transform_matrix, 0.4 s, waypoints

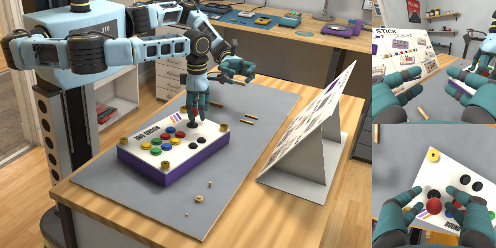R 495 79 119, 8 3 -100, 44 -90 1, 44, tips 18 -30 131, 19 30 131, -19 30 131, -19 -30 131. L 529 269 178, 78 -63 -7, -63 -78 0, 39, tips 18 28 112, 19 -28 112, -19 -27 112, -19 27 112. Base. Camera 1082 -743 679, -52 68 -52, 78 63 3
right matrix: 0.894 0.441 0.078 0.495 0.441 -0.897 0.030 0.079 0.083 0.007 -0.997 0.119; gripper: 0.044; thumb: 0.018 -0.030 0.131; index: 0.019 0.030 0.131; middle: -0.019 0.030 0.131; ring: -0.019 -0.030 0.131
left matrix: 0.058 -0.628 0.776 0.529 -0.040 -0.778 -0.627 0.269 0.998 0.005 -0.070 0.178; gripper: 0.039; thumb: 0.018 0.028 0.112; index: 0.019 -0.028 0.112; middle: -0.019 -0.027 0.112; ring: -0.019 0.027 0.112
base: 0.000 0.000 0.000

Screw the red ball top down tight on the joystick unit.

right matrix: 0.076 0.997 0.009 0.481 0.994 -0.076 0.080 0.089 0.081 0.003 -0.997 0.119; middle: -0.019 0.029 0.131
left middle: -0.019 -0.028 0.112
